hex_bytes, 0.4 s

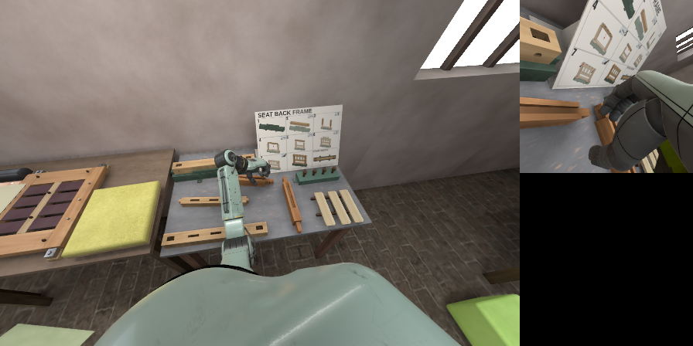R 2 701 556, 28 95 -12, 69 -12 71, 53, tips 19 20 149, 31 92 150, 8 93 150, -13 49 80. Base. Head -40 50. Camera 833, 0 77 64, 100 0 0

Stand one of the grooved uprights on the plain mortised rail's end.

460951A4A8CD74BB6F8AA800800800800800800800800800800800800800800800800800
